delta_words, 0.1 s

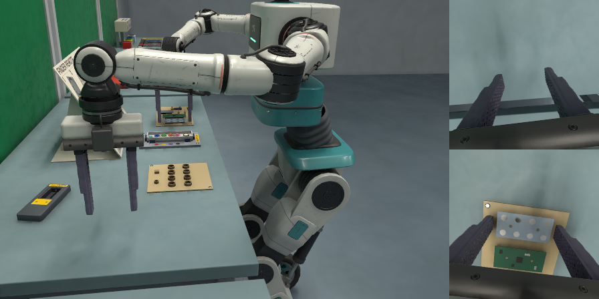R -176 432 1384, 0 100 0, -99 0 -14, 98. L -201 364 632, 0 100 0, 98 0 20, 66. Base. Camera 1252, 1 37 93, 100 -2 0

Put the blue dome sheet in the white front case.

R right 0 tipaway 0 close 16 B500500500
